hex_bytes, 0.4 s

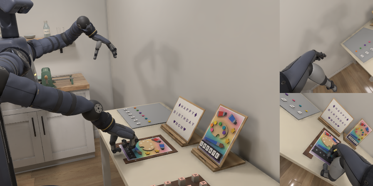R -74 489 848, 3 100 1, 93 -3 35, 14, tips 17 27 106, 17 67 107, 7 44 68, -10 41 60, -22 40 54. L -209 215 1455, 0 100 0, -95 0 -30, 96, tips 15 12 123, 21 -106 124, 4 -106 125, -13 -107 122, -28 -104 102. Camera 495, -1 29 96, 100 4 0

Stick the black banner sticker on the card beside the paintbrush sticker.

8017F8825800800800D9D7FC7F27FF8008008008007EE83C80180181C8007FA827800800800800800800000800800800800800800800800800800800800800800800
